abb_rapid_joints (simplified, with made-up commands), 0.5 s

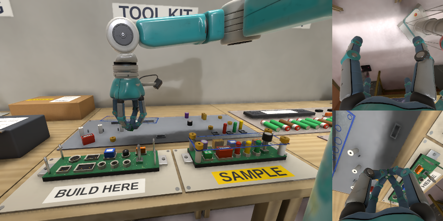R joints 79 62 -77 106 91 -81 -61, 457 -250 908, 1 0 -100, -51 86 -1, 6, tips 0 -9 121, 12 0 122, 0 10 121, -11 0 122. L joints 88 103 -53 119 -58 108 -46, 311 398 1148, 0 0 -100, 0 -100 0, 126, tips 0 73 123, 73 0 123, 0 -73 123, -73 0 123. Torso joints 418. Base. Head -46 17. Camera 142 -67 1056, 67 -69 -29, -72 -70 0
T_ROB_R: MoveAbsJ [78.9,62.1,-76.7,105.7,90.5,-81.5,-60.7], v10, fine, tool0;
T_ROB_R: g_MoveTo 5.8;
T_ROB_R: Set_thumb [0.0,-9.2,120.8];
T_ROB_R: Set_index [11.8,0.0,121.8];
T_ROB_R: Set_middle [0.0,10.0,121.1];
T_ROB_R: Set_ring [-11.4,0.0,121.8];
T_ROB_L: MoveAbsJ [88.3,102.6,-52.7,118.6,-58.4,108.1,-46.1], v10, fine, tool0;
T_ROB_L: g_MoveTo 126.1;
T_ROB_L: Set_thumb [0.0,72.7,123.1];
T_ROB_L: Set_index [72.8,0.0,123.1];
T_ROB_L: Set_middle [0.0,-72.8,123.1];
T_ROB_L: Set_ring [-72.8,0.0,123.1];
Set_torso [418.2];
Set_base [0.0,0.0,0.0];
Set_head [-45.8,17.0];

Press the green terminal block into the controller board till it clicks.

T_ROB_R: MoveAbsJ [82.8,45.1,-76.5,102.8,88.3,-83.9,-48.8], v300, fine, tool0;
T_ROB_R: g_MoveTo 0.0;
T_ROB_R: Set_thumb [0.0,6.8,109.7];
T_ROB_R: Set_index [-16.5,0.0,101.3];
T_ROB_R: Set_middle [0.0,-15.4,101.9];
T_ROB_R: Set_ring [16.5,0.0,101.3];
